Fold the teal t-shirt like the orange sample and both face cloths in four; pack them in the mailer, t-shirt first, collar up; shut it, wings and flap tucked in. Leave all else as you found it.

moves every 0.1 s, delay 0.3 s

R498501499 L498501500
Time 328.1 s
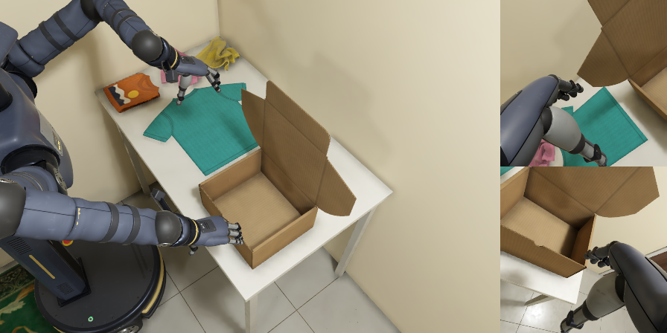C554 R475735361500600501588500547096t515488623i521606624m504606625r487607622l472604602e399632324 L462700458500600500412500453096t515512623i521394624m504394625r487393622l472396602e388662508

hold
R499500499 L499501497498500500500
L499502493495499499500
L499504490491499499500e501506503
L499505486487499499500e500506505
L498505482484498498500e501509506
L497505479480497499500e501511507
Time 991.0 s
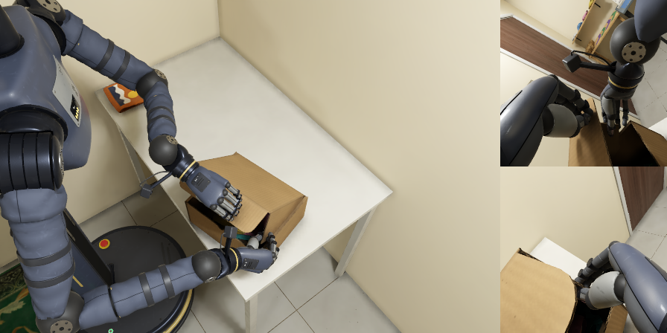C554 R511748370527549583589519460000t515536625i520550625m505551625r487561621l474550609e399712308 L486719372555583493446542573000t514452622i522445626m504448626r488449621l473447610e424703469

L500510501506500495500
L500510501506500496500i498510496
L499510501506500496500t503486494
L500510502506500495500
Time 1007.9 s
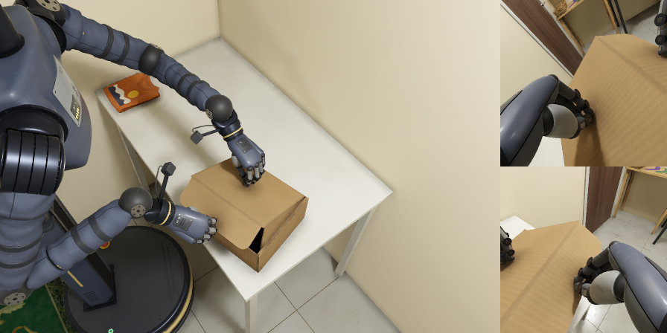C554 R472736376530584545583500444000t515543624i521553626m504550625r487551622l473553609e367714325 L496738409504599483428514568000t515454623i522445626m504449626r488449621l472447610e420698492

R500508502502500499500
R500508502502500499500
R501507502502500498500e511505501 L498501499
R501507502502500498500e513505497
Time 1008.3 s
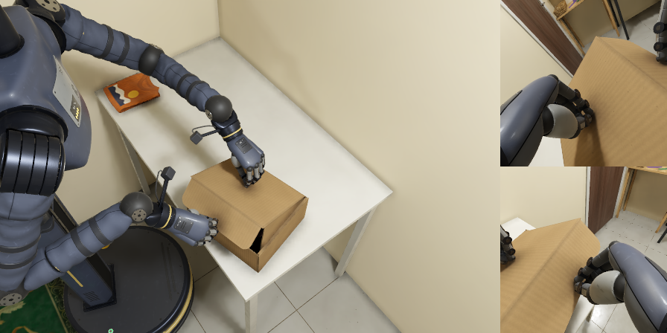C554 R473738377532582548583500445000t515543624i521553626m504550625r487551622l473553609e365713325 L496738409504599483428514568000t515454623i522445626m504449626r488449621l472447610e420698492

R501507502502500499500e513505499
R501507502503500499500e511506502 L499501499
R501507503503500498500e510506504
R501507503 L498501499i499503499
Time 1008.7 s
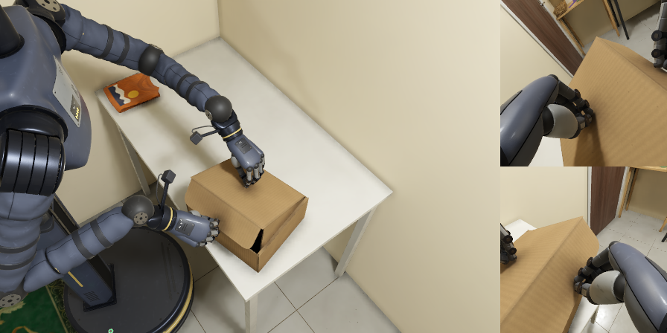C554 R474741378534580550583500445000t515543624i521553626m504550625r487551622l473553609e365713324 L496739409504599483428514568000t515454623i522445626m504449626r488449621l472447610e420699492

R502506503502500499500
R502506503502500498500
R502506503502500498500
R502506503502500499500
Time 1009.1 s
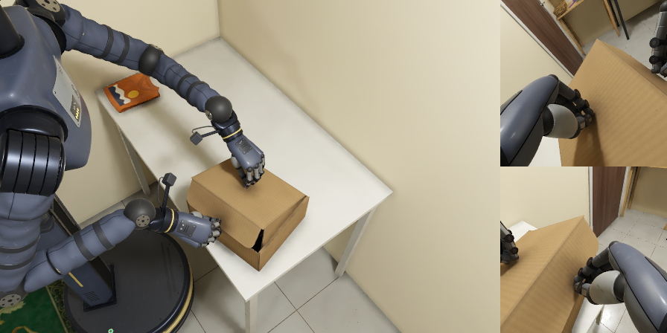C554 R475743379535577553583500445000t515543624i521553626m504550625r487551622l473553609e365713324 L496739409504599483428514568000t515454623i522445626m504449626r488449621l472447610e420699492

R502506503502500499500 L498502499
R502505504502500498500
R502505504502500498500e512506503
R502504504502500499500e515506499
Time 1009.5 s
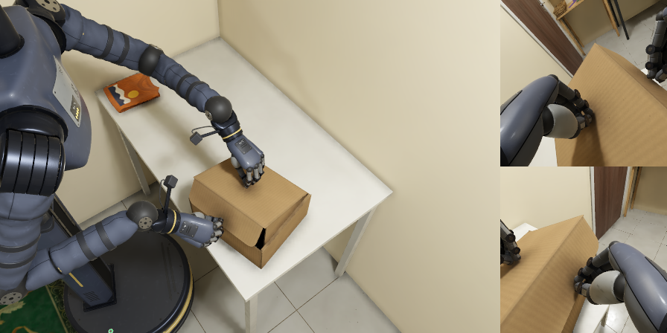C554 R476745381537575555583500445000t515543624i521553625m504550625r487551622l473553609e365713326 L496739409504599483428514568000t515454623i521445626m504449626r488449621l472447610e420699492

R501503502e515506499
R500502501501500500500e512506501
Re511506502 Li500502500
hold
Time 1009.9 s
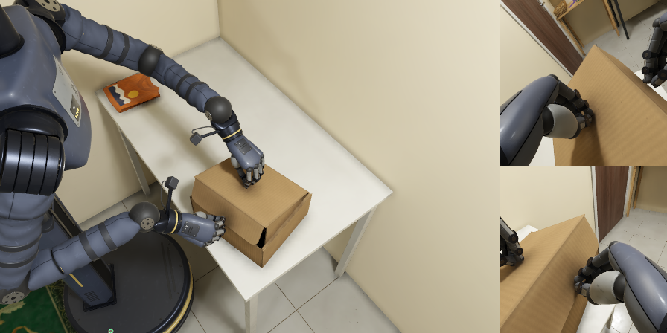C554 R477746382538572557583500445000t515543624i521553626m504550625r487551622l473553609e366714326 L496739409504599483428514568000t515454623i521445625m504449626r488449621l472447610e420699492

hold
R499501499 L500501501
R498501498 L503500503t500500499
R496501497 L506499506
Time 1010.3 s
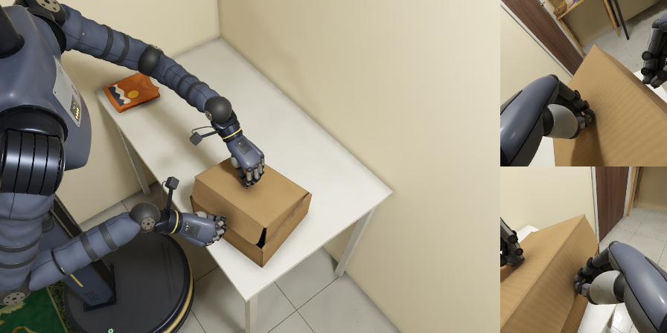C554 R477746383538572558583500445000t515543624i521553626m504550625r487551622l473553609e366714326 L496739409504599483428514568000t515454623i521445626m504449626r488449621l472447610e420699492

R496501497 L506499508i500502499e508491501
R496501498 L507502509
R496501498 L508504510t500499500
L508505510
